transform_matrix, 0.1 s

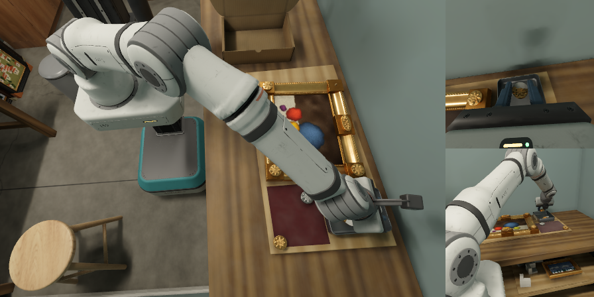R 506 714 68, 6 71 -70, 100 -8 0, 32. Base. Camera 541 362 617, -39 -2 -92, 7 100 -6
matrix: 0.055 0.997 0.058 0.506 0.698 -0.080 0.711 0.714 0.714 0.001 -0.701 0.068; gripper: 0.032
base: 0.000 0.000 0.000

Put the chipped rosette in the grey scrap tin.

matrix: 0.056 0.997 0.058 0.506 0.698 -0.081 0.711 0.714 0.714 0.001 -0.701 0.052; gripper: 0.000
